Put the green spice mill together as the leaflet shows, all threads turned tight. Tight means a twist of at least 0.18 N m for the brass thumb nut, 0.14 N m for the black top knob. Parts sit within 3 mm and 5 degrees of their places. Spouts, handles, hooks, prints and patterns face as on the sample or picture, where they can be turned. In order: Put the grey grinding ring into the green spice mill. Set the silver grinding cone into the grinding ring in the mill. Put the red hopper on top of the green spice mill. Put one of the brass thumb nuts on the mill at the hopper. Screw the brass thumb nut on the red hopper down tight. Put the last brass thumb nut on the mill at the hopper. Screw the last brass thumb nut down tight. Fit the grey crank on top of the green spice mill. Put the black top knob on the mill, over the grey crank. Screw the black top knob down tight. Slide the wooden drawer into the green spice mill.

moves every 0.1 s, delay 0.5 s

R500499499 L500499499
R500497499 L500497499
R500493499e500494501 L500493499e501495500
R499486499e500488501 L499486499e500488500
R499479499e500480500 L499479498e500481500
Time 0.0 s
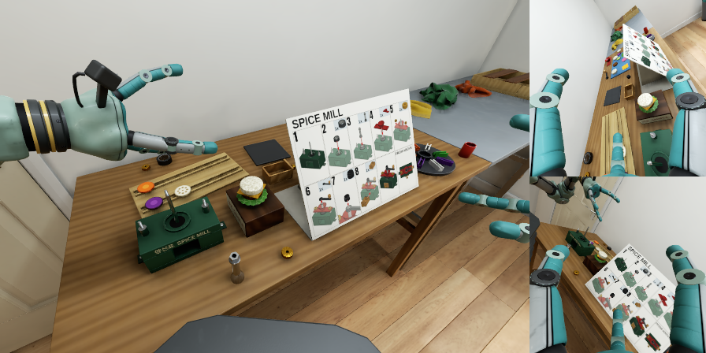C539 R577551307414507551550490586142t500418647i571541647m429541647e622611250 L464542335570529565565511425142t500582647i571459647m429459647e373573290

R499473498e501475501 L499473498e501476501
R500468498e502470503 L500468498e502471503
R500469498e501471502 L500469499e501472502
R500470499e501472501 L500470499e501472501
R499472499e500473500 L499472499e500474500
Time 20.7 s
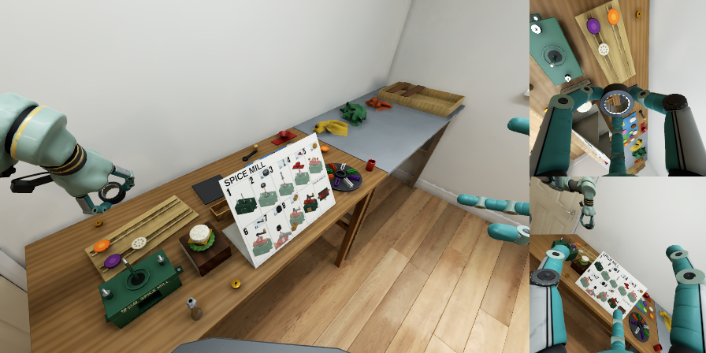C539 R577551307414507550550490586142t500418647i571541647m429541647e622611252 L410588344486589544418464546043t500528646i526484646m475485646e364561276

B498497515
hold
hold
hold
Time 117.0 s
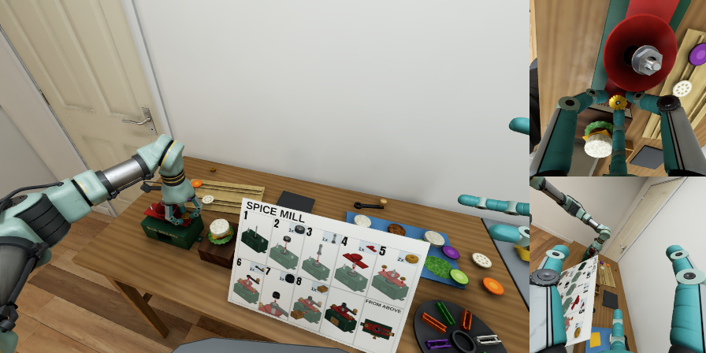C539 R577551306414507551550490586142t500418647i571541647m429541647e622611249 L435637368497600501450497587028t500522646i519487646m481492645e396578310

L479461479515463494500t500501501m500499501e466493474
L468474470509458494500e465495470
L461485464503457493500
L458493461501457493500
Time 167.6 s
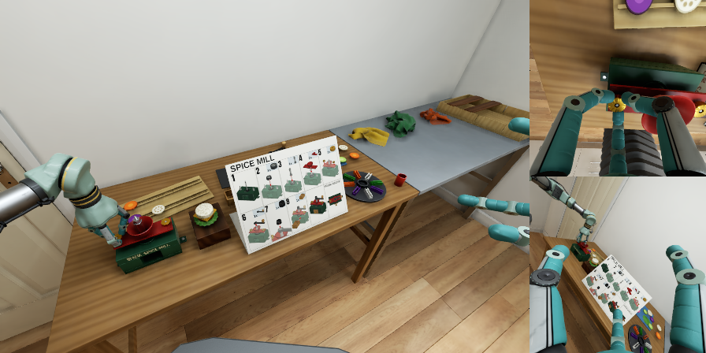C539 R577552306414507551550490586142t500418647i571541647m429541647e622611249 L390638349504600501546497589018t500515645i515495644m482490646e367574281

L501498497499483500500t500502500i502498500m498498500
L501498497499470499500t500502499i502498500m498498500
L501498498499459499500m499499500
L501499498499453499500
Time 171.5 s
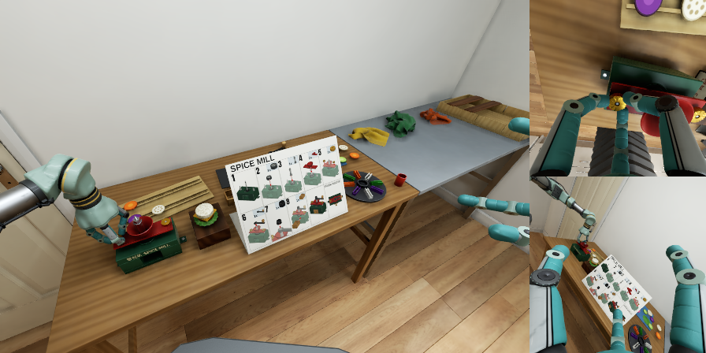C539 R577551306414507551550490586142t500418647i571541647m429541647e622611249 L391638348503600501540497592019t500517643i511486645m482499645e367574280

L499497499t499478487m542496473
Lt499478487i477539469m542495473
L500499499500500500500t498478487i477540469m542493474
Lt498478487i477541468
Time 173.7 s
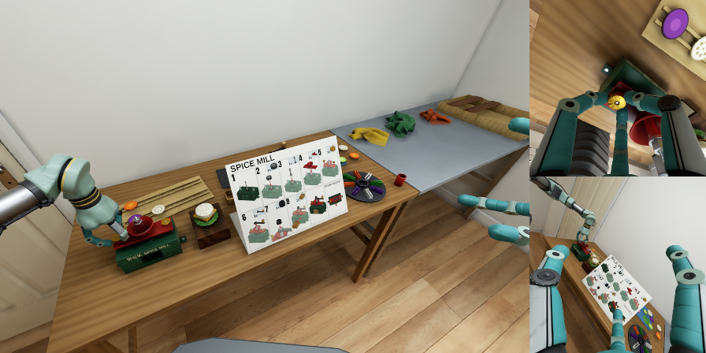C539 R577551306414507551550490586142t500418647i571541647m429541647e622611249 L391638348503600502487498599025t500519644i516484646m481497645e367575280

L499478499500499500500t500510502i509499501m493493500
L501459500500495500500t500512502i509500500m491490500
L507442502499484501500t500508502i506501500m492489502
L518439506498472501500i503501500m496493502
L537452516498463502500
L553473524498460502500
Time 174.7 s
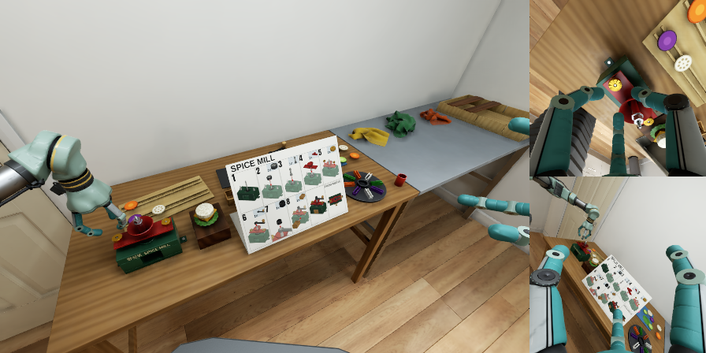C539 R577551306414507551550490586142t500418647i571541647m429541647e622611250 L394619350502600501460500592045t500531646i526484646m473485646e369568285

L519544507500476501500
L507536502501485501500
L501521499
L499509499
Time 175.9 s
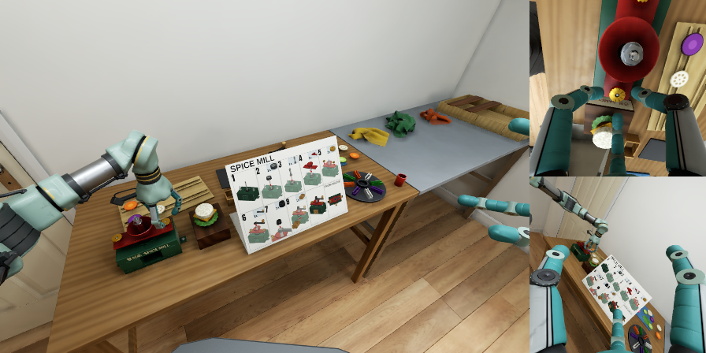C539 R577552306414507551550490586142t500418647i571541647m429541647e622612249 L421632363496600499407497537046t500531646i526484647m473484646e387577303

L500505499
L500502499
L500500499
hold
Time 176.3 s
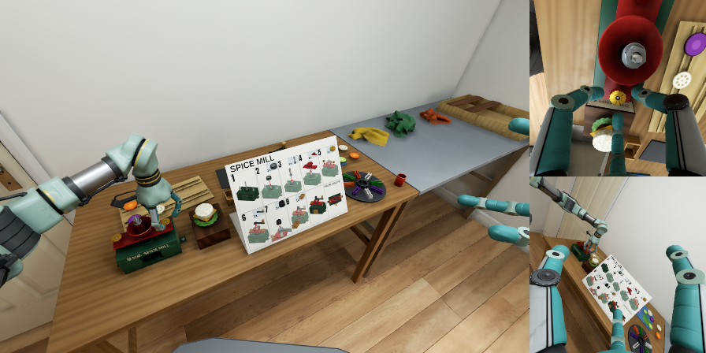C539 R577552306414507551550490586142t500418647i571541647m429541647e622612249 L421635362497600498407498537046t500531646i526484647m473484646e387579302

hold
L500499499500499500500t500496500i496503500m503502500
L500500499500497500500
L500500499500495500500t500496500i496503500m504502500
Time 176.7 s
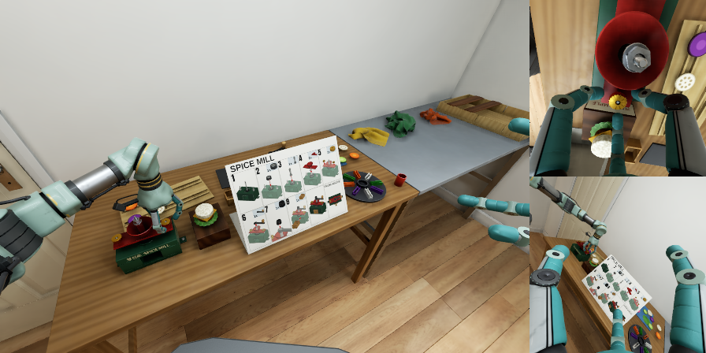C539 R577552306414507551550490586142t500418647i571541647m429541647e622612249 L421638362497600498407498537046t500531646i526484647m473484646e387580302

L500499498501493500500t500496500i496503500m504502500
L500499498501493500500t500496500i496503500e500496502
L500499498501494500500t500496500i496503500m503502500
L499499499500496500500t500496500i496502500m504502500
Lt500496500i495502500
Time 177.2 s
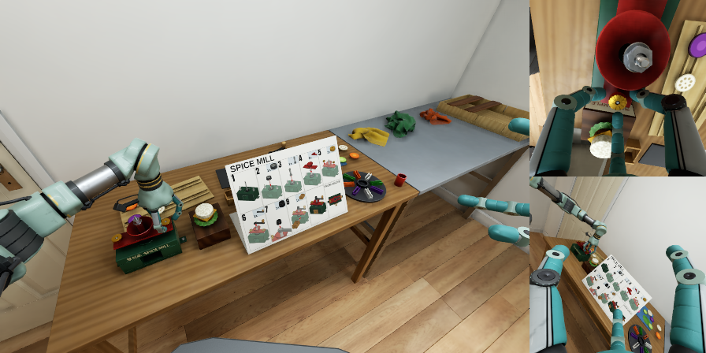C539 R577552306414507551550490586142t500418647i571541647m429541647e622612249 L421638363497600498407498535039t500528646i523486647m476486646e387580302

Lt500496500i495502500m504502500
Lt500496500i499500500m504502500
Lt500501500m504502500
Lt500495498i492505496m506504497
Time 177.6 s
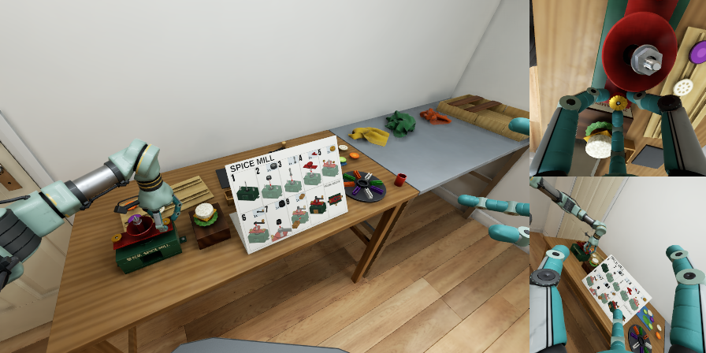C539 R577551306414507551550490586142t500418647i571541647m429541647e622611249 L421638362497600499404498528029t500522646i519490647m480488646e387579302

L500499499500505500500t500484492i478513486m519511488
L500499499500509500500t500477488i470517480m526516482
L499498499500513500500i472516481m525515483
L500498499500514500500t500478488i471517480m527515482
L500498500500515500500t500475485i469519476m531516477
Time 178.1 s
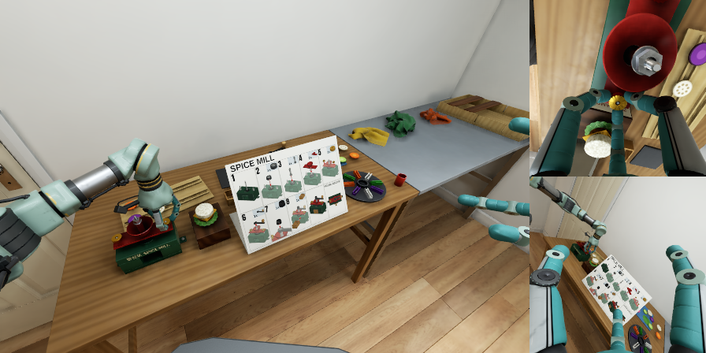C539 R577551306414507551550490586142t500418647i571541647m429541647e622611249 L421638363497600499404498527024t500520647i517490647m483490647e387579302

L500498500500515500500t500478488i473517481m528514481
L500498500500514500500t500475485i471519477m532515477
L500498500500514500500t500473483i468520473m535516473
L501498500500514499500t500472482i468521472m537516471
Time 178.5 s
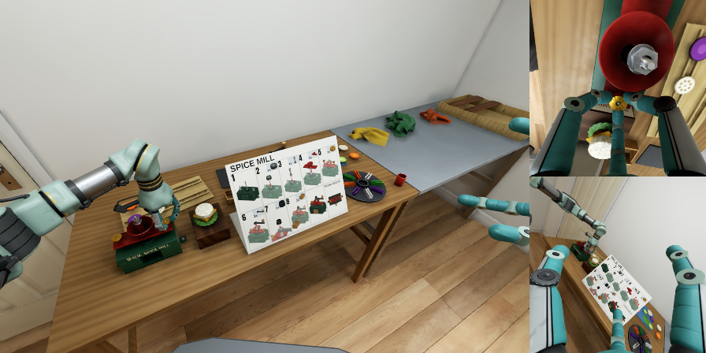C539 R577551306414507551550490586142t500418647i571541647m429541647e622611249 L421638362497600499407498537019t500518646i514491646m483492646e387578302

L501498500499515499500m538516471
L501498500499515499500i469522472
L501498500500515500500m538515471
L502497500500515500500
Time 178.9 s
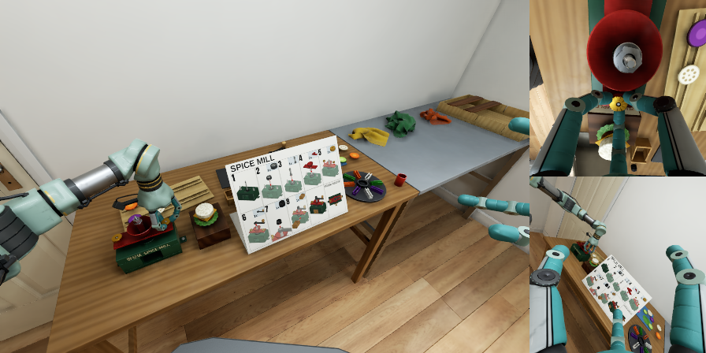C539 R577551306414507551550490586142t500418647i571541647m429541647e622611249 L421638362497600499414498552019t500517646i513491646m482493646e386577303

L502497500500516500500
L502498500500516500500i470523473m540514471
L502498500500515500500
L503498500500511500500
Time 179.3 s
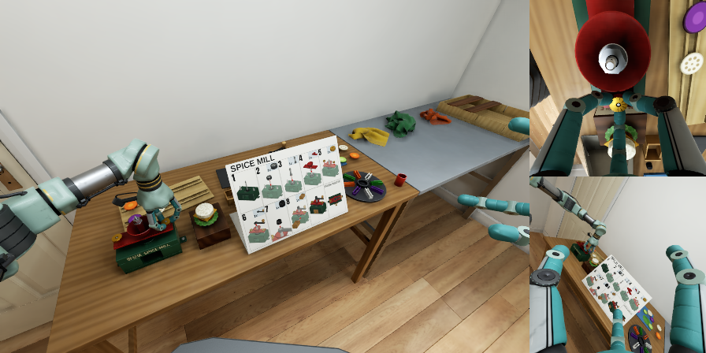C539 R577551306414507551550490586142t500418647i571541647m429541647e622611249 L421638362497600498424499565018t500517645i512491645m481493646e386576303

Lt499473483i472524474m541512471
hold
hold
L500499499500500500500t499473483m541512470
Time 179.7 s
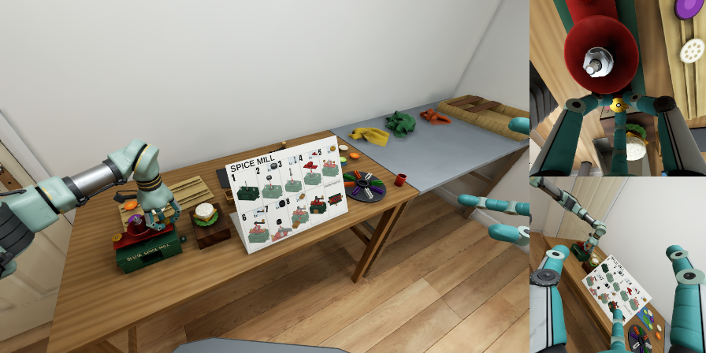C539 R577551306414507551550490586142t500418647i571541647m429541647e622611249 L421638362497600499436499577018t500517645i511491645m480494646e386575303

hold
hold
hold
L500499499500500500500t499473483m541512470
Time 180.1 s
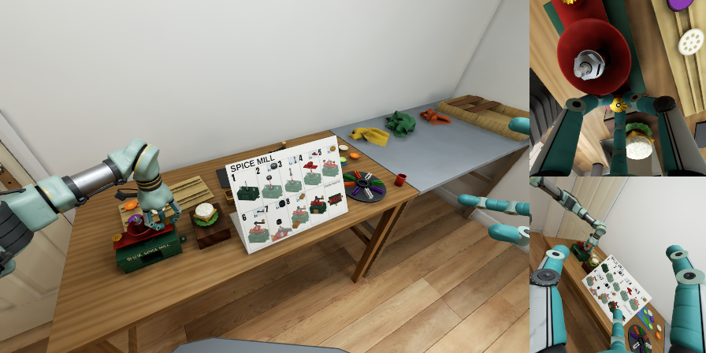C539 R577551306414507551550490586142t500418647i571541647m429541647e622611249 L421638362497600498441500581018t500517645i512492645m481493646e386575303

hold
Lt499473483
Lt499473483m541512469
Lt499474484i471520476m540513470
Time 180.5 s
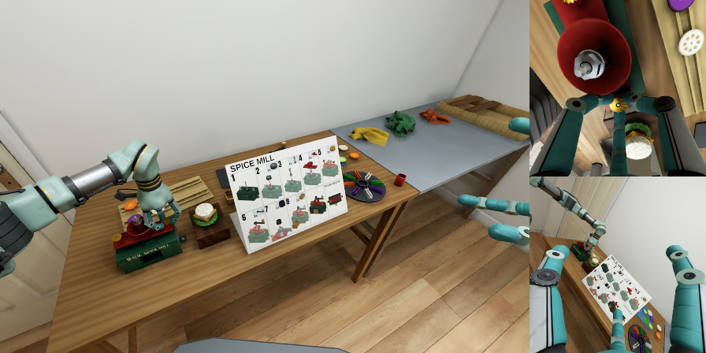C539 R577551306414507551550490586142t500418647i571541647m429541647e622611249 L420638362497600498441500580018t500516645i512492645m481493646e386575303

L501498499t499487493i485511490m520508489
L502498499t500501500i499500500m500501500
L502498499500497500500t500502500i501499500m499499500
L502498499501492500500t500502500i502499500m498498500
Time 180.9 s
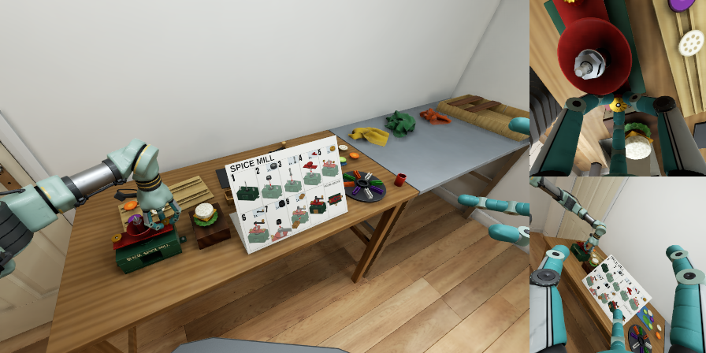C539 R577551306414507551550490586142t500418647i571541647m429541647e622611249 L420638362497600498440500580018t500516645i513493645m482492646e386575303

L502498500501480500500t500503500i502499500m498498500
L501498499501468501500i502499500m497498500
L500499499501459501500t500502499i501498499m499499500
L500499499501455501500t500500499
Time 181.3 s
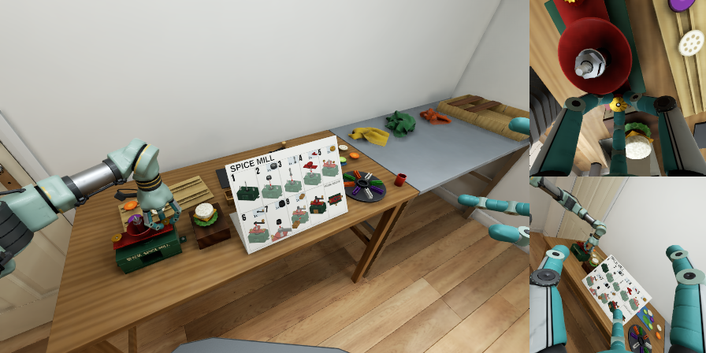C539 R577551306414507551550490586142t500418647i571541647m429541647e622611249 L421638362497600498440500580022t500519646i514491646m480492646e386575303

L499499499502463500500i500499499
L499499499501478500500i502499500
Lt500502501i503499501m500499500
Li504499501
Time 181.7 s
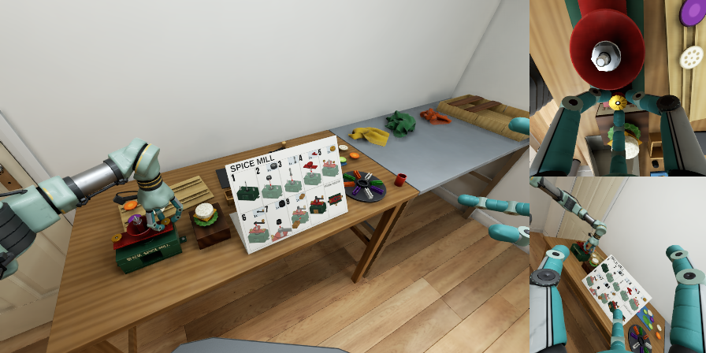C539 R577551306414507551550490586142t500418647i571541647m429541647e622611249 L421638362497600498418498557028t500522645i518490646m478490646e386577303

Lt500503502i503499501
Li500500501m501499500
Lt500497500i496502500m504501500
L500498498t500495500
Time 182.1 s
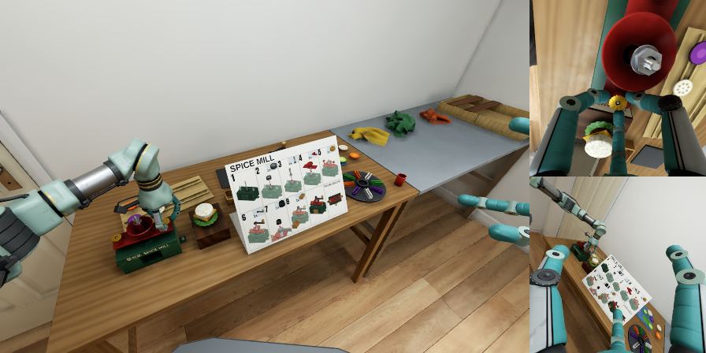C539 R577551306414507551550490586142t500418647i571541647m429541647e622611249 L421638362497600499404498527029t500522645i519489646m478489646e387579302

Lt500495500i495503500m504502500
Lt500496500i496502500m504502500
Lt500501500i496502500m504502500
Lt500493497i492505496m508504496
L500499499500502500500t500481491i478513486m522512487
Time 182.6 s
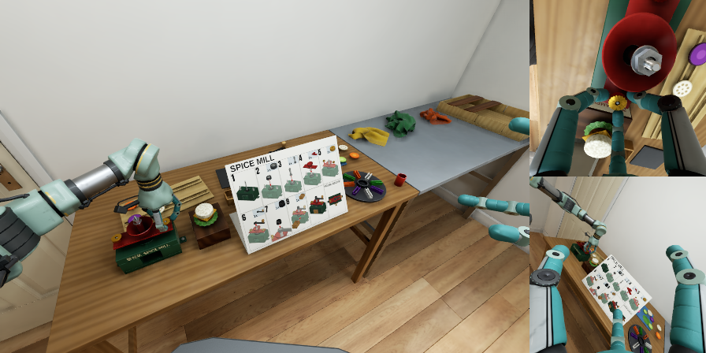C539 R577551306414507551550490586142t500418647i571541647m429541647e622611249 L421638362497600499404498527027t500522646i518490647m481489646e387579302

L500499499500506500500t500471483i467519473m533519474
L500499498500510500500t500470481i465520469m535520471
L500498498500511500500m534518472
L500498498500511500500t500472482i466521470
L500498498499511500500i467522471m536516472
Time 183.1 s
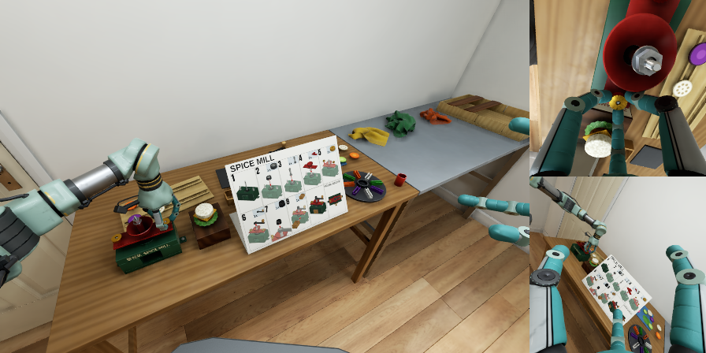C539 R577551306414507551550490586142t500418647i571541647m429541647e622611249 L421638362497600499404498527021t500519646i515492646m483491646e386578302

L500498499499512500500
L500498499499512500500
L501498499500512500500t500473483i469524471m537513472
L501498498500511500500
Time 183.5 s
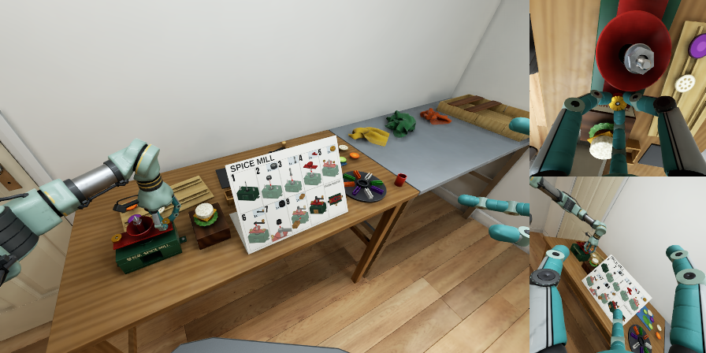C539 R577551306414507551550490586142t500418647i571541647m429541647e622611249 L421638362497600499408498539019t500517645i513490645m483494645e386578302

L501498498500511500500i470526471m538511472
L500498498500511500500
L500498498500512500500i471527471m539509473
L500498498500512500500
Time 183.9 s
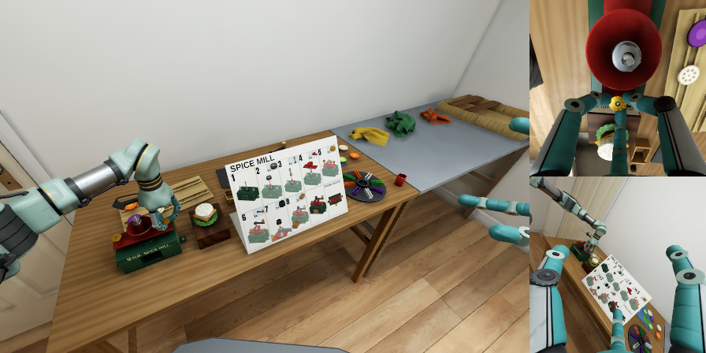C539 R577551306414507551550490586142t500418647i571541647m429541647e622611249 L421638362497600498414498551019t500517645i512489645m482496645e386577303

L501498498500512499500i471529470m540508472
L501498498499512499500
L501498498499511500500i472530470m540506473
L501498498500508500500
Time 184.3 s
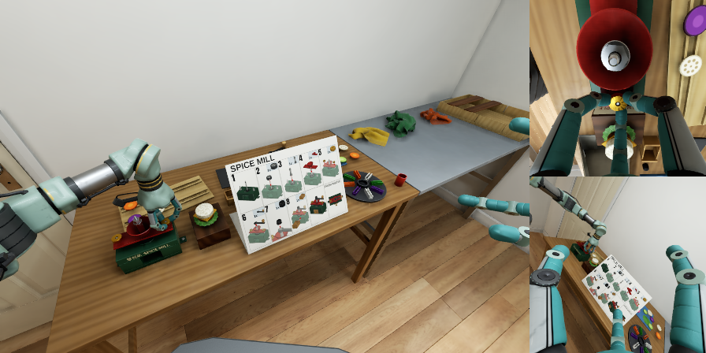C539 R577551306414507551550490586142t500418647i571541647m429541647e622611249 L421638362496600499421498562019t500517645i512488645m482496645e386576302

L501498498500506500500i472532470m541504473
L500498498500505500500
L500498498500505500500t499473483i473532470m541503473
L500498498500505500500
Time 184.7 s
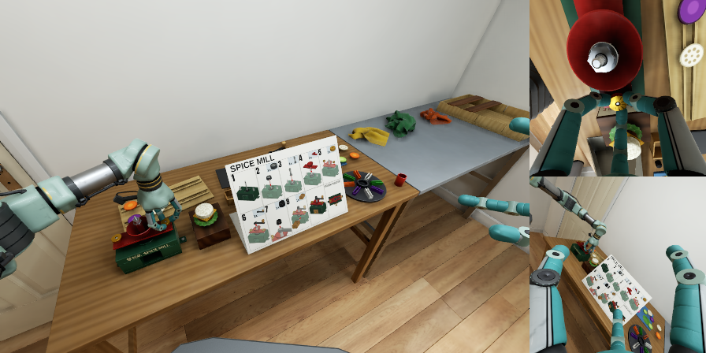C539 R577551306414507551550490586142t500418647i571541647m429541647e622611249 L421638362497600498430499571019t500517645i511488645m482497645e386575303

L500498498500505500500
L500498498500505500500t499473484i474533470m542502473
L500498498500505500500t499473483i474534469
L500498498500505500500t499473483m542502473
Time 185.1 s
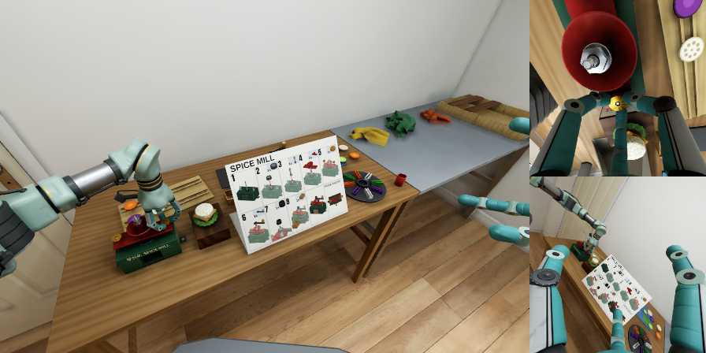C539 R577551306414507551550490586142t500418647i571541647m429541647e622611249 L421638362497600499434499575019t500517645i512488645m482497645e386575303

L500498499500505500500t499472482i473533468m535510474
L503498500500505499500t499471481i473523474m507522488
L500499500500500500500t499472483m503523492
hold
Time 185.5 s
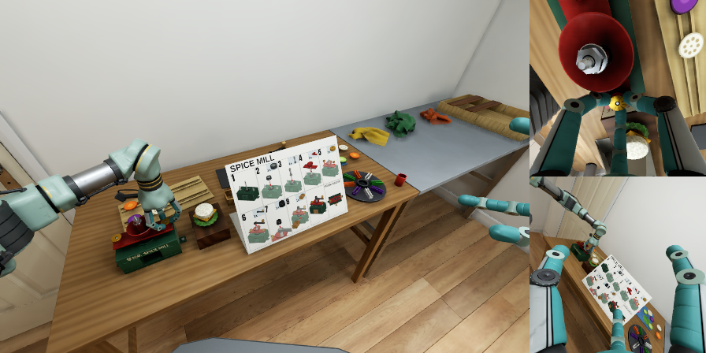C539 R577551306414507551550490586142t500418647i571541647m429541647e622611249 L421638362497600499438499578018t500518646i512489645m487488645e386575303

hold
Lt499471482i473519476m506519490
hold
Lt499478488i479514483m507511492
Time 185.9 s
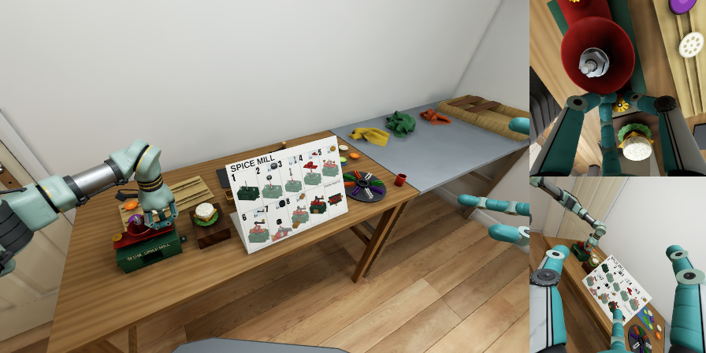C539 R577551306414507551550490586142t500418647i571541647m429541647e622611250 L421638362495600499439498579014t500518645i513498644m509488634e386575303

L501497501499503497500t500492497i492505495m502505498
L501496502499501496500t500501500i501500500m499500500
L501496502500496496500t500502500i502499500m498499501
L501497501500489497500t500503499i502499499m497498500
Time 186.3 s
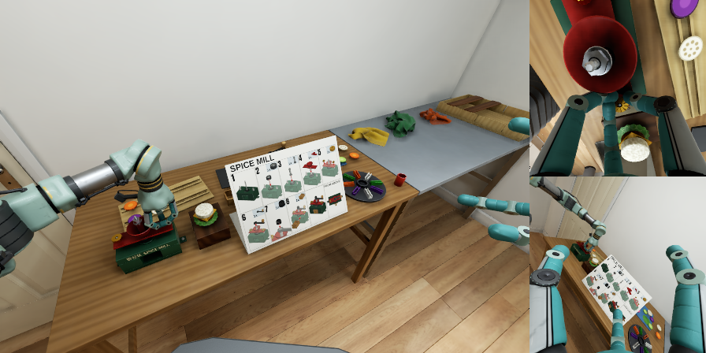C539 R577551306414507551550490586142t500418647i571541647m429541647e622611250 L420638362494600499436497577013t500517645i513500644m508490635e386575303

L500498500501478499500t500504499i501500498m496497500
L500499499500468500500t500505500i503494499m485497506
L500499499501462500500t500503501i504493500m480498509
L500499498500462500500i505492501m481498509
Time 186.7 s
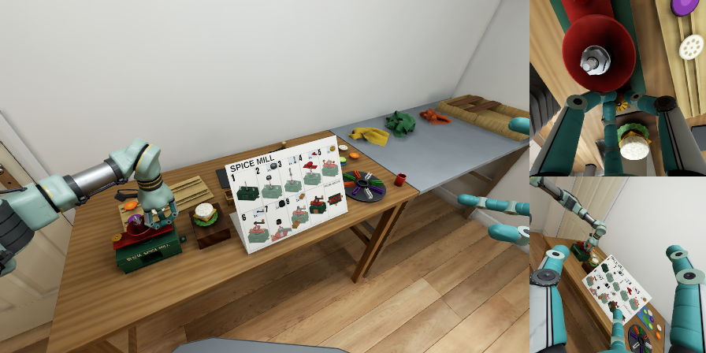C539 R577551306414507551550490586142t500418647i571541647m429541647e622611249 L421637363497600498435499576017t500519646i517497646m507490635e386575303

L500500499501473500500i502493502m481494509
Li500496501m479494509
Li498499501m477494509
Lt500501500m475493509
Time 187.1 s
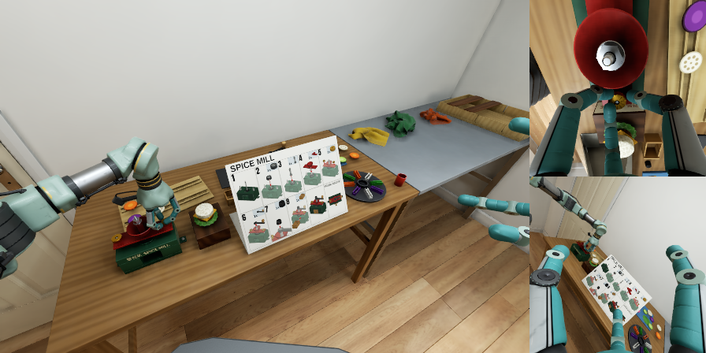C539 R577551306414507551550490586142t500418647i571541647m429541647e622611249 L421637363498600498414500552023t500524645i521493645m498489638e386576303

Lm473493509
Lt500497500i497502500m485499508
L499504500499502501500i496502500m497502503
L499499499500504500500t500496500i496502500m510505498
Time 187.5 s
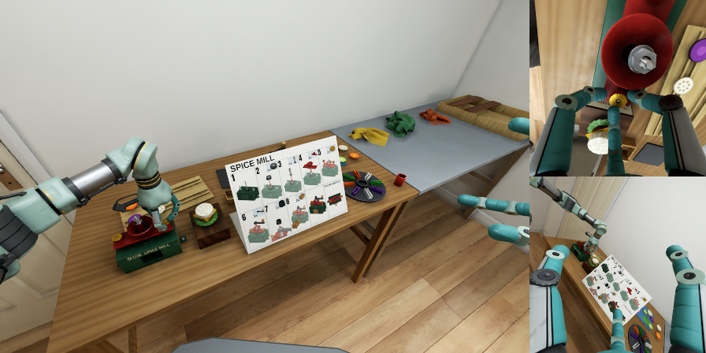C539 R577551307414507551550490586142t500418647i571541647m429541647e622611250 L421636363499600499405499530027t500524646i523487646m491489641e386577303

Lt500496500i496502500m511504497
L499497497500502500500t500496501i499500500m508503499
Lt500496500m506503499
L500499499500501500500t500501500i501500500m502501500
